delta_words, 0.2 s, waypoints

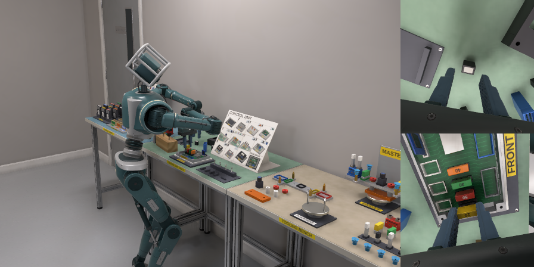R -80 806 2488, 0 100 0, -80 0 -60, 28. L -28 816 2726, 0 100 0, 74 0 -67, 39. Base. Camera 880, 0 28 96, 100 0 0

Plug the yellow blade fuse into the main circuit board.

R down 5 near 1 tipaway 0 close 10 L right 0 B500500500
